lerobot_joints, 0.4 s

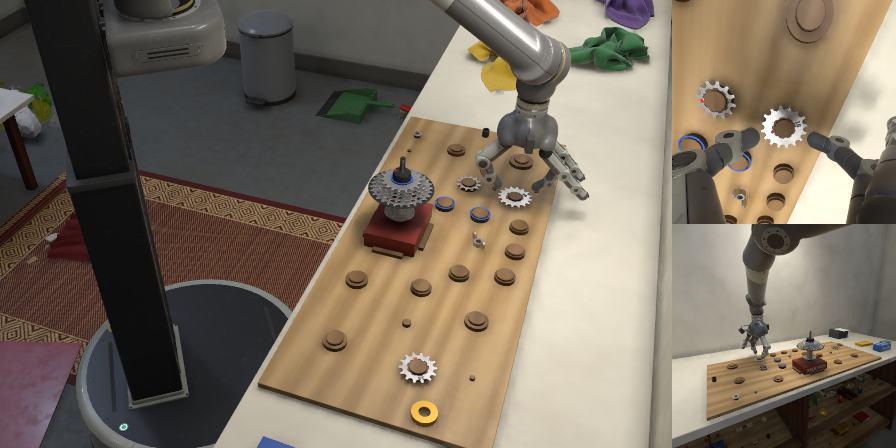R joints -9 93 -64 62 58 77 -50, 700 -235 50, 0 0 -100, 91 -41 0, 58, tips 0 -42 166, 30 124 157, 0 39 167, -30 124 157. Torso joints 913. Base. Camera 22 -1267 924, 21 74 -64, 96 -28 -1
{"j1.pos": -8.9, "j2.pos": 93.0, "j3.pos": -63.8, "j4.pos": 62.4, "j5.pos": 58.5, "j6.pos": 77.3, "j7.pos": -49.7, "grip.pos": 38, "thumb_x.pos": 0.0, "thumb_y.pos": -42.1, "thumb_z.pos": 165.6, "index_x.pos": 30.3, "index_y.pos": 124.5, "index_z.pos": 156.9, "middle_x.pos": 0.0, "middle_y.pos": 39.3, "middle_z.pos": 167.1, "ring_x.pos": -30.3, "ring_y.pos": 124.3, "ring_z.pos": 157.4, "t1.pos": 913.5, "forward.pos": 0.0, "left.pos": 0.0, "turn_left.pos": 0.0}

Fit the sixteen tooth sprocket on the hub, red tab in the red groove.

{"j1.pos": -8.5, "j2.pos": 93.9, "j3.pos": -63.3, "j4.pos": 61.5, "j5.pos": 59.0, "j6.pos": 76.3, "j7.pos": -49.2, "grip.pos": 38, "thumb_x.pos": 0.0, "thumb_y.pos": -42.2, "thumb_z.pos": 165.5, "index_x.pos": 30.3, "index_y.pos": 123.6, "index_z.pos": 157.4, "middle_x.pos": 0.0, "middle_y.pos": 39.0, "middle_z.pos": 167.0, "ring_x.pos": -30.3, "ring_y.pos": 124.6, "ring_z.pos": 157.3, "t1.pos": 913.5, "forward.pos": 0.0, "left.pos": 0.0, "turn_left.pos": 0.0}
